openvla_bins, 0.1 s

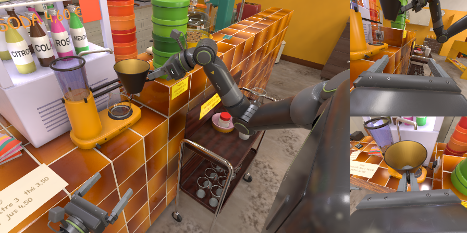R -81 -146 729, -83 23 51, 30 -59 75, 8. L -182 199 596, 46 -57 68, 89 27 -37, 110. Camera 1472, 4 -78 -62

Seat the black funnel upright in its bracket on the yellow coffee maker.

120 124 134 129 128 128 1 128 128 128 128 128 128 255
